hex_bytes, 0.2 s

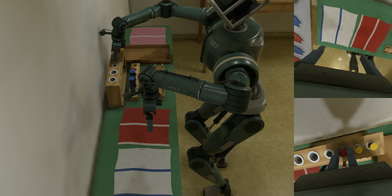R -218 1011 1380, -21 98 0, 2 1 100, 23. L -23 893 817, 0 100 0, 3 0 100, 110. Base. Camera 1195, -3 69 72, 100 4 0

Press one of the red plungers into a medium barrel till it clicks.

7F27FE84D800800800DC7800800800800800800000800800800
